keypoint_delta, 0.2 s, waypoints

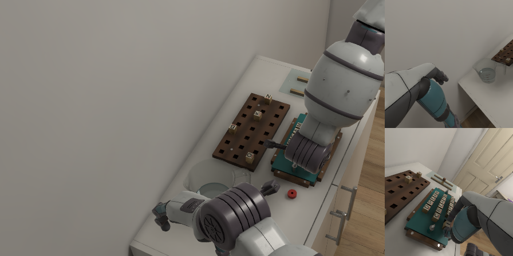R 218 1190 884, 2 100 7, 52 -7 85, 3, tips 21 42 153, 24 75 154, 9 55 79. L -77 935 527, -1 100 -1, 76 0 -65, 119, tips 22 14 152, 30 -130 154, 6 -130 154. Camera 1242, -7 75 65, 100 9 0

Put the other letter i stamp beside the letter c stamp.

R500505500502500504498500496t501507498i501493498m500500500 L500500500
